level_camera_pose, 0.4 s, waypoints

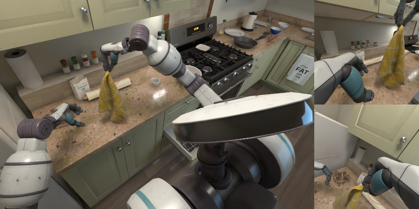R -233 479 738, -29 96 0, -84 -25 48, 0, tips 19 49 154, 30 63 155, 6 62 155. L -376 680 566, 43 83 37, 42 18 -89, 62, tips 21 -17 153, 30 -99 154, 6 -99 154. Base. Camera 1796, 3 71 71, 100 -4 0
R442620435471596500416475548000t500500500i500500500m500500500 L406670391543583537542518411062t500500500i500500500m500500500 B500500500

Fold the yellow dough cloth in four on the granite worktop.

R450620441471596500416475548000t507537483i498475488m501488494 L413671398556571543551512415062
